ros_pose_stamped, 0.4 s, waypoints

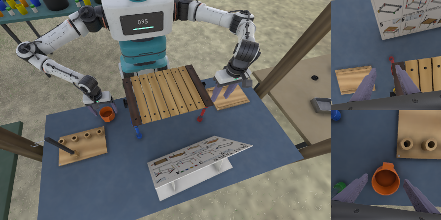R 363 -296 50, 0 0 -100, -7 -100 0, 103. L 543 276 264, 0 0 -100, 6 -100 0, 56. Base. Camera 880 -90 854, -48 15 -86, 25 97 3
right_pose: {position: {x: 0.3629, y: -0.2956, z: 0.0504}, orientation: {x: 0.999, y: -0.035, z: -0.002, w: 0.002}}
right_gripper: {position: 0.1031}
left_pose: {position: {x: 0.5427, y: 0.2760, z: 0.2643}, orientation: {x: 1.000, y: 0.028, z: 0.001, w: 0.000}}
left_gripper: {position: 0.0559}
base: {forward: 0.0000, left: 0.0000, turn_left: 0.000}

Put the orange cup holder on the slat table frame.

right_pose: {position: {x: 0.3624, y: -0.2954, z: 0.0290}, orientation: {x: 0.999, y: -0.035, z: -0.001, w: 0.002}}
left_pose: {position: {x: 0.5426, y: 0.2760, z: 0.2643}, orientation: {x: 1.000, y: 0.028, z: 0.001, w: 0.000}}
base: {forward: 0.0002, left: 0.0000, turn_left: 0.000}
